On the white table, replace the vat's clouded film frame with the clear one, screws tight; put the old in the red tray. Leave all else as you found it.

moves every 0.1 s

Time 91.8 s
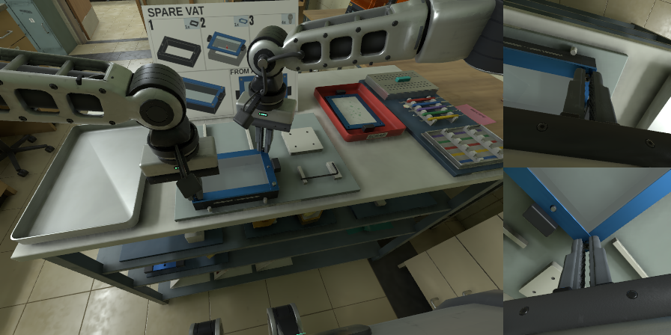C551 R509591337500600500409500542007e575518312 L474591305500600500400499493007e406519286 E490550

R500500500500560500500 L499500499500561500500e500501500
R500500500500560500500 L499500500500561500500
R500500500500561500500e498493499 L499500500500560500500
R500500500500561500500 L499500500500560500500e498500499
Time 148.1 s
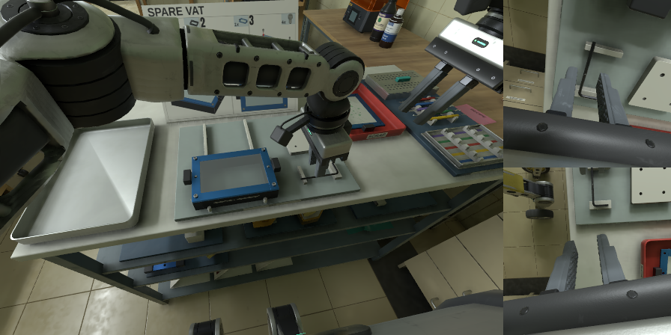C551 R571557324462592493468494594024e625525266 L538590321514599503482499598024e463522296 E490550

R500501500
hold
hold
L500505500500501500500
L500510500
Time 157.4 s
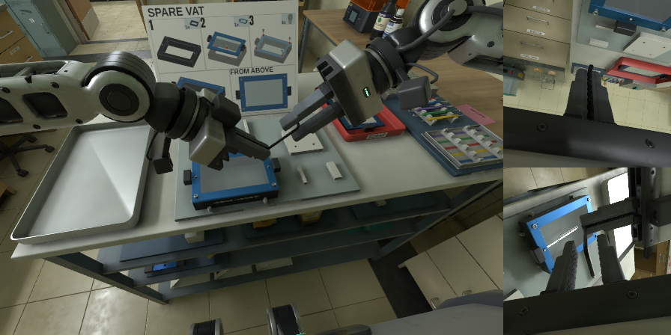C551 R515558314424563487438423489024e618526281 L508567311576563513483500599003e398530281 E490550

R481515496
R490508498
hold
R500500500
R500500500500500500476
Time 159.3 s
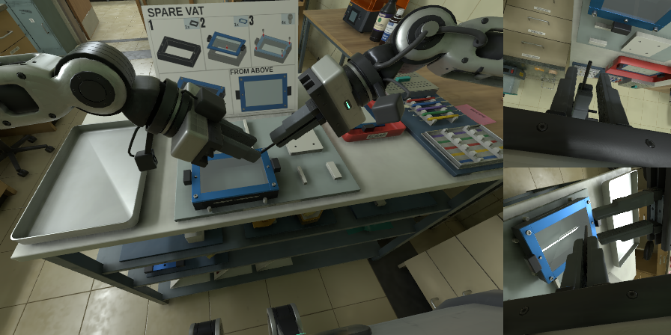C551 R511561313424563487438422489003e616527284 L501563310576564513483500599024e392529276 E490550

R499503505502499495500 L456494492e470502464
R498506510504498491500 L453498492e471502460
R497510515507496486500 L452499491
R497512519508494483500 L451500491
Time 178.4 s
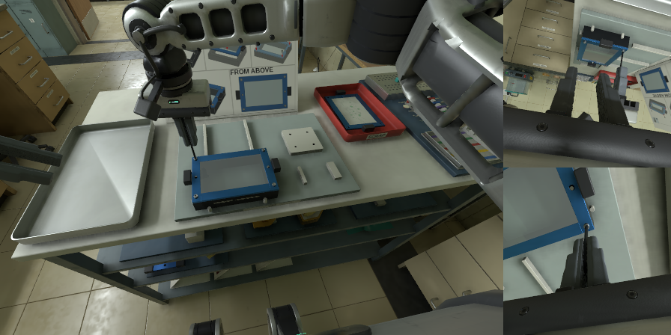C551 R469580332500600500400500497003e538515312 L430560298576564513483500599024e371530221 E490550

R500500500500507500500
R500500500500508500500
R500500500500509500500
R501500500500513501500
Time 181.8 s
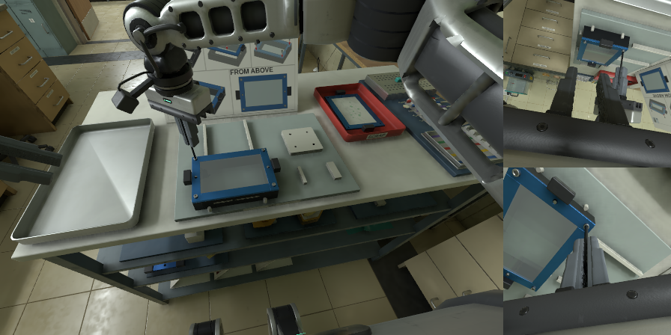C551 R470580332501600499410501544003e538514312 L430560298576564513483500599024e371530221 E490550

R500490500500485500500
R505484498500490501500
R518487492500488500500
R531493487500482500500
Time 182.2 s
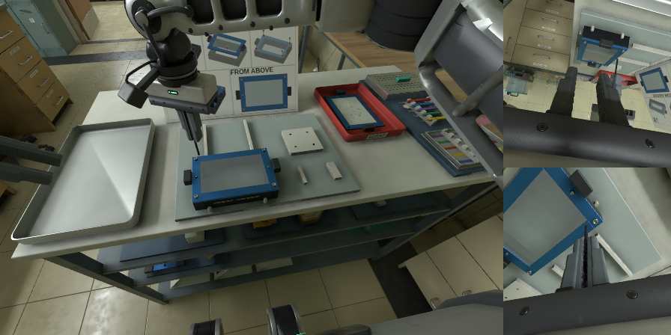C551 R473575330500600500404500529003e542512312 L430560298576563513483500599024e371530221 E490550

R540498483500477500500
R545500481500475500500e547493501
R547501480499473500500e548495498
R548502479499472499500
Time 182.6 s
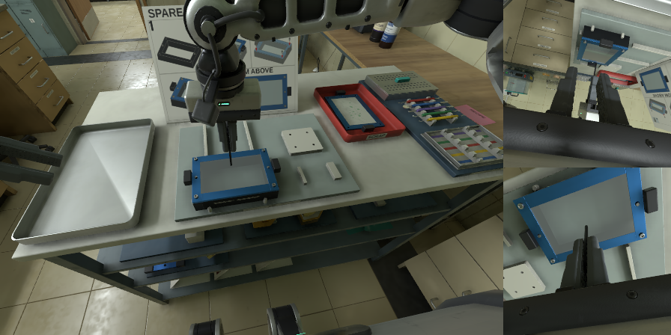C551 R494575321499600500401499488003e562509312 L430561298576563513483500599024e371530221 E490550

R548502480499472499500
R546502481499473499500
R537501484500479500500
R526501489500486500500
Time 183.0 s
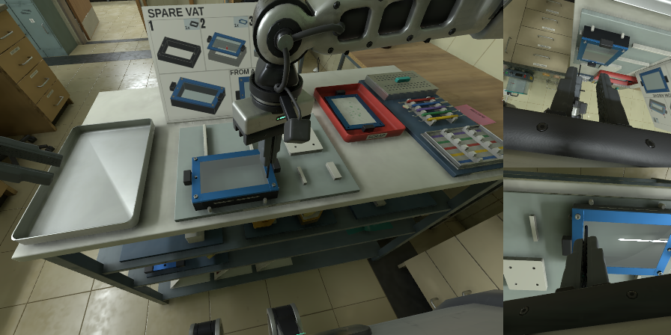C551 R511575314499600501411499454003e581511308 L430561298576563513483500599024e371530221 E490550

R513501495499493499500
hold
R500500500
R500500499500500500500
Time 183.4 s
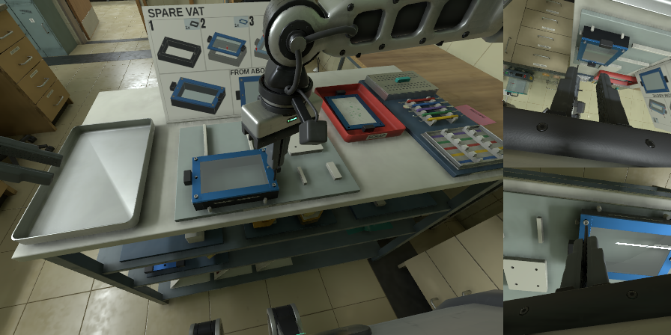C551 R513576313500600500413500451003e584511307 L430561298576564513483500599024e371530221 E490550

hold
R500501500
R500505501
R500508500
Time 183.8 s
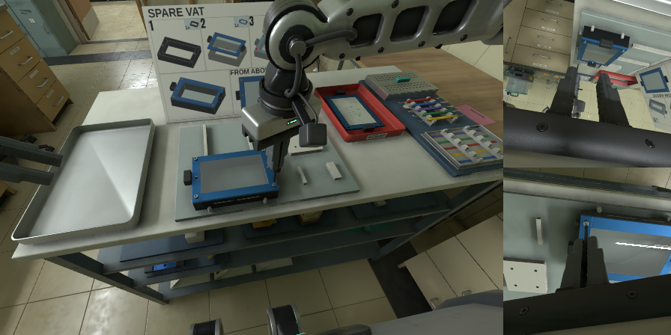C551 R513577313500600500413500451003e584512307 L430561298576564513483500599024e371530221 E490550

R500508500
R500506500
R500504500
hold
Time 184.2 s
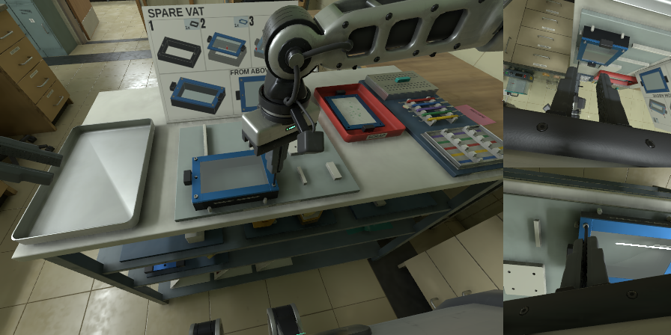C551 R513579313500600500413500451003e584513308 L430561298576564513483500599024e371530221 E490550

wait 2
R501500500
R501501501
R500502501
R500503500500501500500
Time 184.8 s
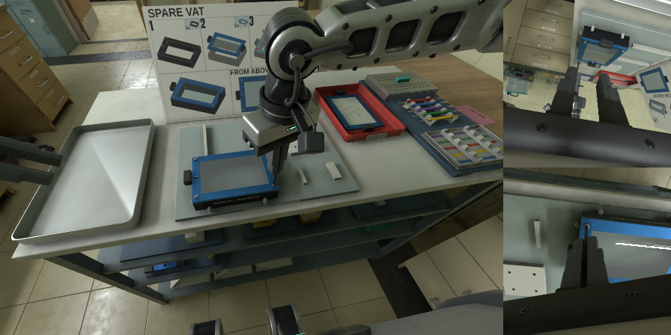C551 R513580313500600500413500451003e584513308 L430561298576564513483500599024e371530221 E490550

R500502500500508500500
R501502500500516500500e500496499
R501502500500520500500
R501502500500520500500
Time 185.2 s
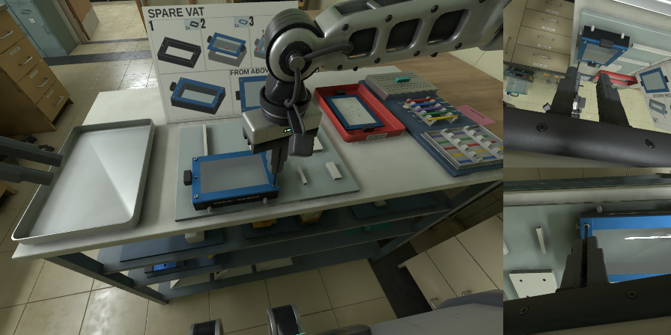C551 R513580313500600500405500469003e584512307 L430561298576564513483500599024e371530221 E490550

R501502500500520500500
R501501500500521500500
R501501500500521500500
R501501499500520500500
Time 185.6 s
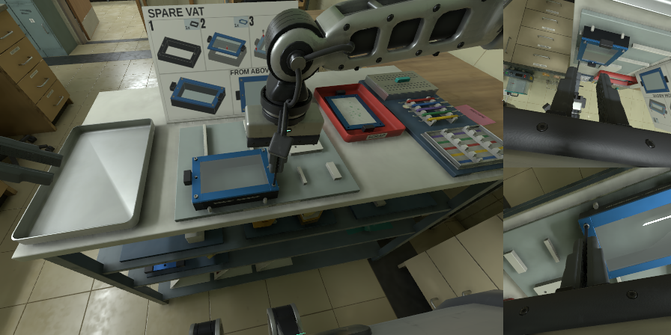C551 R514580313500600500400500498003e584512307 L430561298576564513483500599024e371530221 E490550

R501501499500520500500
R501500500500520500500e501494498
R501500500499520500500
R501500499500520500500
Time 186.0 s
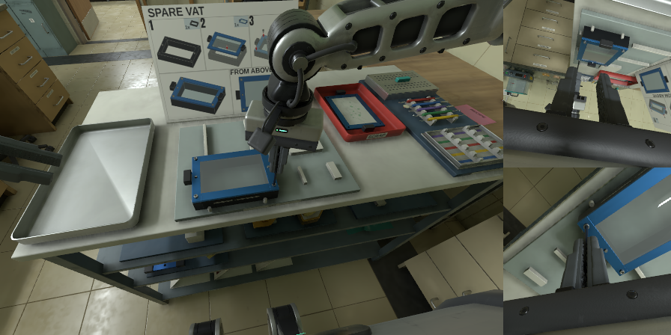C551 R514580313500600500404500527003e585510307 L430560298576564513483500599024e371530221 E490550

R501500499500520500500
R501500499500520500500
R501500499500516500500
R501500500500511500500
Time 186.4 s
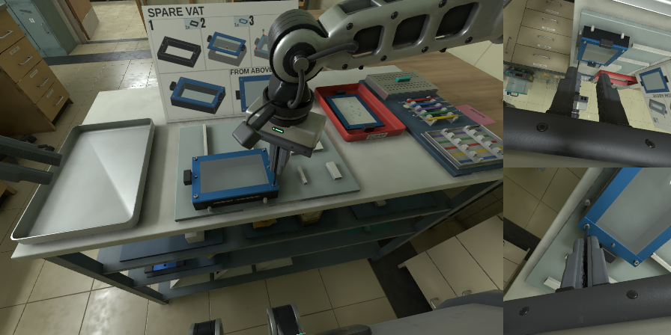C551 R514580313500600500413500550003e585510306 L430560298576564513483500599024e371530221 E490550

R500500500500497500500
hold
hold
hold
hold
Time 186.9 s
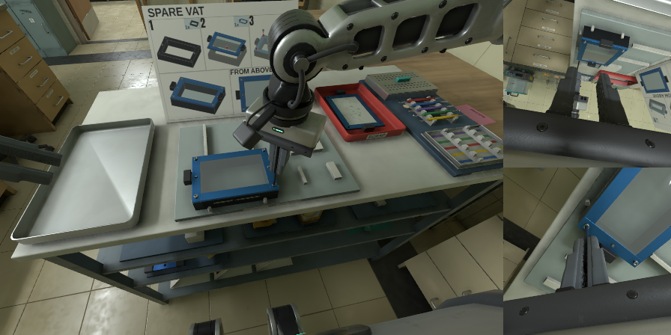C551 R514580313500600501413500549003e585510306 L430560298576564513483500599024e371530221 E490550

R501500500500509500500
R501500499500516500500
R501500499500512500500
R500500500
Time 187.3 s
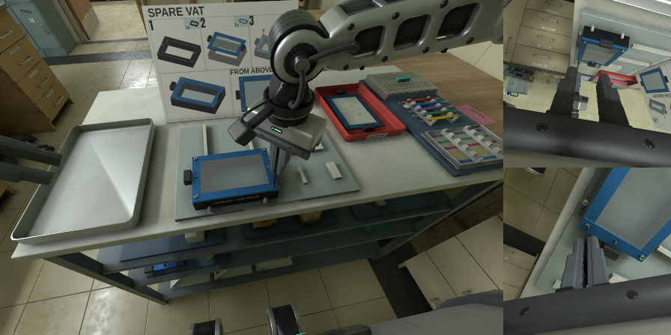C551 R515580313500600501420500560003e585510306 L430560298576564513483500599024e371530221 E490550

R500500500
R500500500500502500500
hold
hold
R500500500500510500500
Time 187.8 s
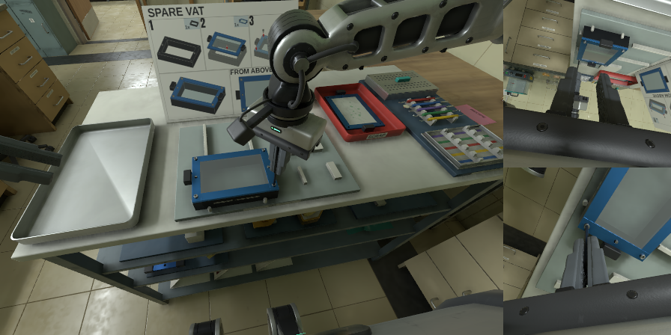C551 R514580313500600501421500562004e585510306 L430560298576564513483500599024e371530221 E490550

R501500499500518500500
R501500499500521500500
R500500500500520500500e499495499
R500500500500513500500
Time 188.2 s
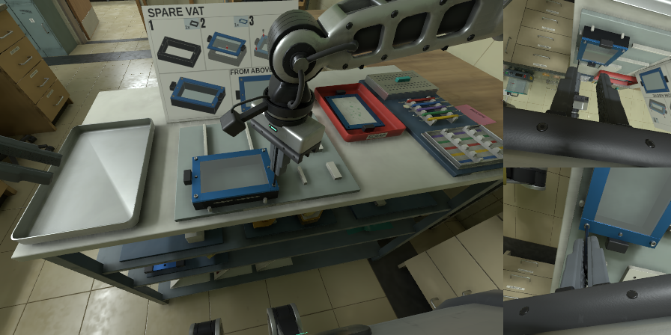C551 R515580312501600500441501580004e584509306 L430560298576564513483500599024e371530221 E490550

R501500500500506501500
hold
hold
R500500500501496500500 L510500502
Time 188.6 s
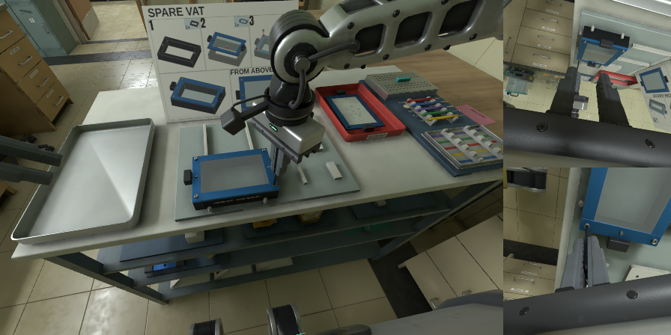C551 R515580312500600500441500581004e585508306 L430560298576564513483500599024e371530221 E490550

R499500500501490500500 L521500504
R499499501500484500500 L534500506
R499496501499482500500 L543500508
R500489500500486501500 L548500509500500501500
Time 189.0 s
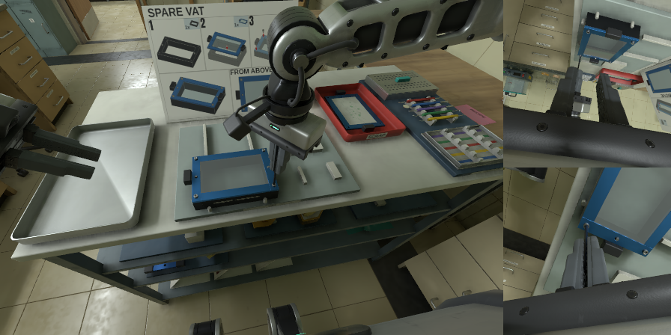C551 R514579313500600500425500566003e585509306 L446561301576564513483500599024e371532228 E490550

R500484500500491503500 L549500509
R499483501499489509500 L549499508
R498486501498485515500 L549499508e508500539
R498490500499482519500 L549500509e513498543
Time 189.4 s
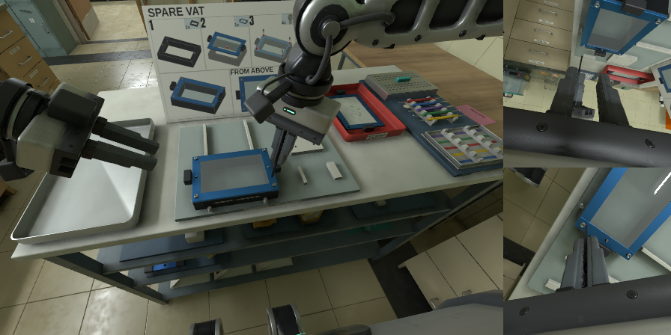C551 R514572313484599498415487551003e592510303 L468560304575564513483500599024e374533245 E490550

R497491500501480521500 L549500509e516498544
R497491501502479522500 L548500509500500500500
R498490501503480522500 L548500509
R498490501505481522500 L549500510500500501500
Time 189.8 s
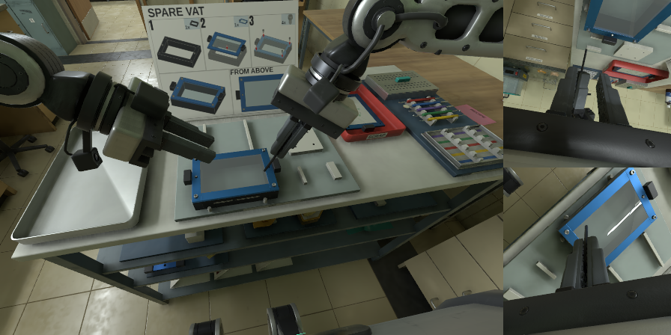C551 R513568313455589493412457523003e605519295 L489561308575565513483500599024e383532264 E490550

R498490500507482523500 L547500509e530492541
R498490500508483523500 L537500507
R498489500509484522500 L525500504
R499491501508487518500e512510486 L512500502
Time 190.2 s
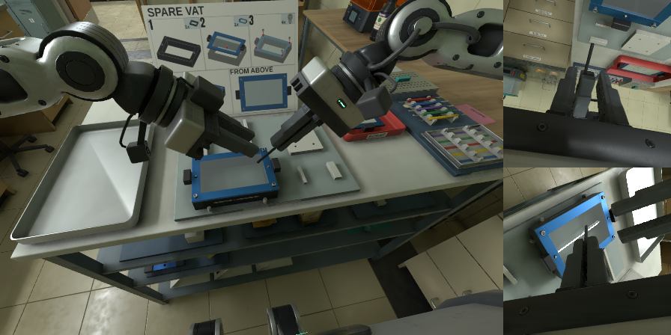C551 R512563313431571489429430496003e614527287 L503561310575565512484500599024e394530278 E490550

R500494501506492513500
R500497500503496507500
R499499500
hold
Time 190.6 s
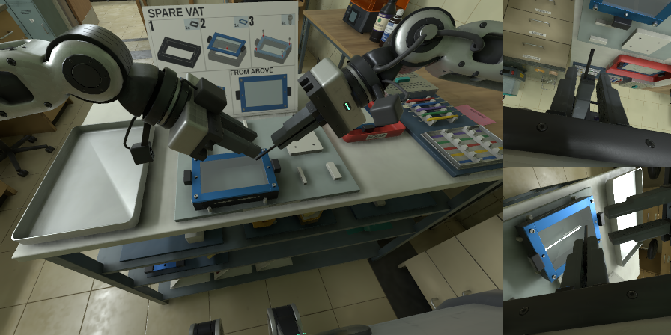C551 R512563313425565488436424489003e616529284 L503561310575565513483500599024e395530279 E490550

hold
L503502501
L507506502
L512510503
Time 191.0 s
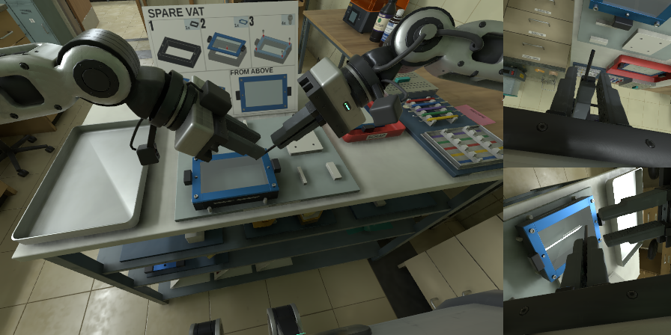C551 R512563313425565488436424489003e616529285 L505563311575565513483500599024e396530280 E490550

L513511503
L512510502
L509507502
L505504502
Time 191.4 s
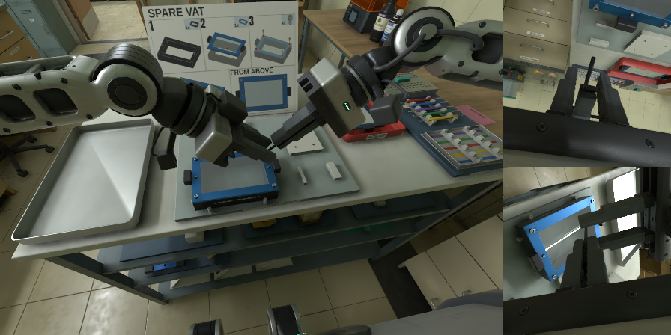C551 R512563313425565488436424489003e616529285 L510566312575565513483500599024e400532283 E490550

hold
hold
L499500499500500500476
hold
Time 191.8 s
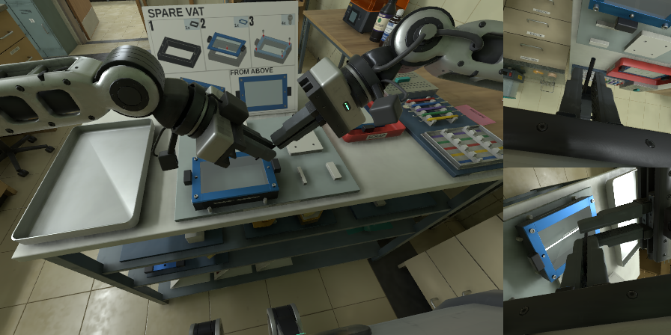C551 R512563313425565488436424489003e616529285 L510566312575565513483500599004e400532283 E490550

L500500500
hold
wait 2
R500500500500500500521
hold
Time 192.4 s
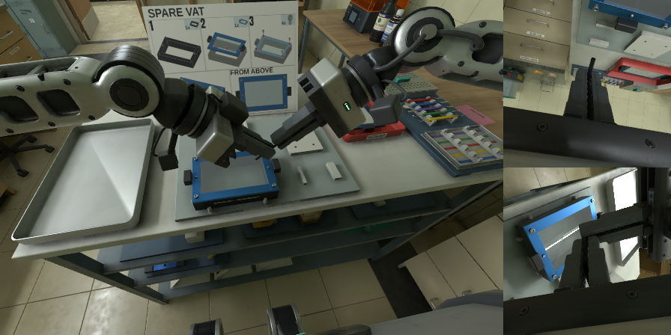C551 R512563314425565488436424489021e616529285 L510567312575565513483500599003e400532283 E490550

hold
hold
R502498500
R507494501
R516488503500500499536
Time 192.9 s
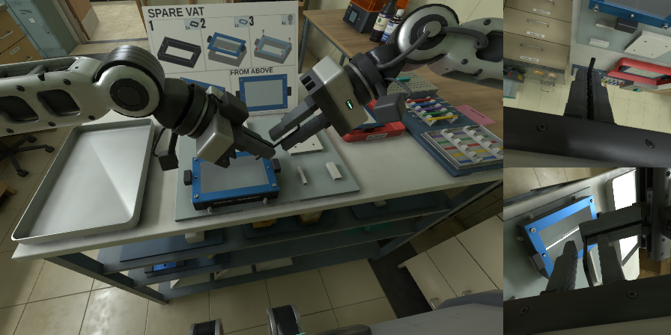C551 R513561314425565488436424489024e616529284 L510567312575565513483500599003e400532283 E490550

R526483504499500498500
R534485506498502496500 L502502501500500502500
R542491508497504493500 L506505503499500506500
R547497509496506490500 L511509505498500511500
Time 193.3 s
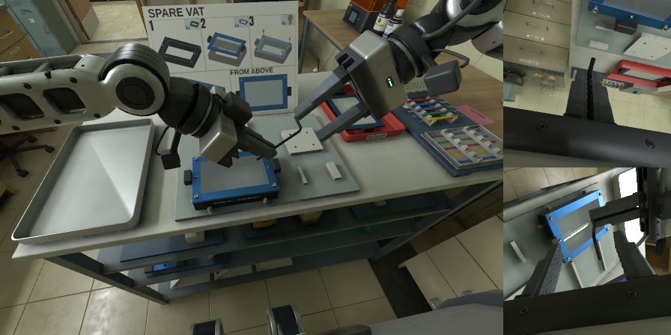C551 R527556316429569488431428493060e621528276 L511567312572568512483500599003e403531285 E490550

R550500509495507488500 L517514507497500516500
R551501510495508487500 L520516508497501520500
R553502510495508487500 L522518509496501522500e554477522
R554502510496508487500 L522518509496500522500e559479518
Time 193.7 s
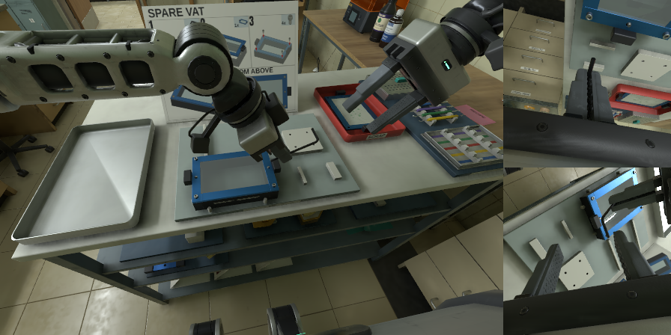C551 R549556320441580490419441507060e624527269 L519574316551586508485500599003e422523294 E490550

R553501510497508487500 L521517509497500522500e560487513
R551501510497509487500 L521516509497501521500
R550502510497509487500 L521519508497501519500
R542501508498507489500 L520521507498500514500
